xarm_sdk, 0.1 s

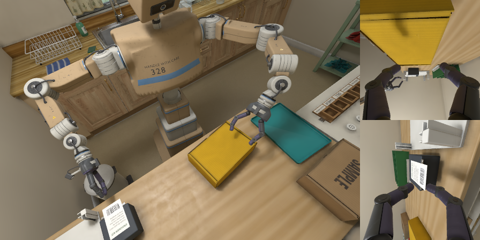R 504 -478 967, 87 14 -47, -47 -7 -88, 24, tips 0 -20 146, 0 20 146. L 546 132 1003, 20 -67 -71, 96 28 0, 80, tips 0 49 146, 0 -48 147. Base. Camera 793 -187 1609, -58 16 -80, 40 91 -12
right.set_servo_cartesian([503.9, -477.6, 966.7, -118.2, 0.0, -81.0])
right.set_gripper_position(161)
right.move_thumb(0.0, -20.5, 145.8)
right.move_index(0.0, 20.0, 146.1)
left.set_servo_cartesian([545.8, 131.9, 1003.1, 179.9, 44.8, 106.5])
left.set_gripper_position(538)
left.move_thumb(0.0, 48.7, 145.8)
left.move_index(0.0, -47.7, 146.7)
base.move(0.0, 0.0, 0.0)

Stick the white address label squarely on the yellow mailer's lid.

right.set_servo_cartesian([518.4, -473.4, 936.5, -118.1, 0.0, -81.1])
right.set_gripper_position(166)
right.move_thumb(0.0, -21.0, 145.8)
right.move_index(0.0, 20.3, 146.2)
left.set_servo_cartesian([546.8, 131.6, 1002.6, 179.9, 44.8, 106.5])
left.set_gripper_position(542)
left.move_thumb(0.0, 49.0, 145.8)
left.move_index(0.0, -47.2, 146.7)
